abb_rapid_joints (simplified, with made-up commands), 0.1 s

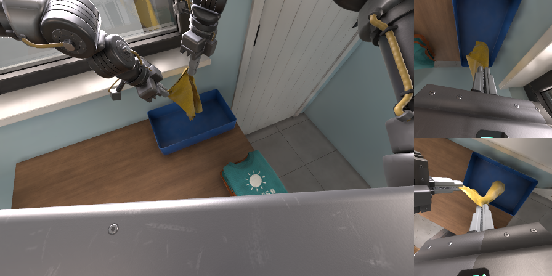R joints 108 5 -100 80 -69 24 113, 555 18 366, -2 27 -96, 84 -52 -16, 2. L joints 106 32 -108 120 -53 -12 -79, 527 117 304, 33 -34 -88, 92 31 23, 3. Torso joints 807. Base. Camera 115 -3 724, 48 -3 -88, -6 -100 0
T_ROB_R: MoveAbsJ [108.3,5.3,-100.1,80.1,-68.9,24.1,112.9], v10, fine, tool0;
T_ROB_R: g_MoveTo 2.1;
T_ROB_L: MoveAbsJ [106.0,32.2,-108.4,120.0,-53.3,-11.9,-79.1], v10, fine, tool0;
T_ROB_L: g_MoveTo 2.6;
Set_torso [806.6];
Set_base [0.0,0.0,0.0];

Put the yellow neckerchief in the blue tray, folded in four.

T_ROB_R: MoveAbsJ [107.3,5.8,-98.4,79.7,-69.8,24.1,118.4], v80, fine, tool0;
T_ROB_R: g_MoveTo 0.0;
T_ROB_L: MoveAbsJ [103.9,32.7,-108.3,120.6,-51.6,-15.5,-78.2], v100, fine, tool0;
T_ROB_L: g_MoveTo 5.7;
Set_base [0.2,0.0,0.0];
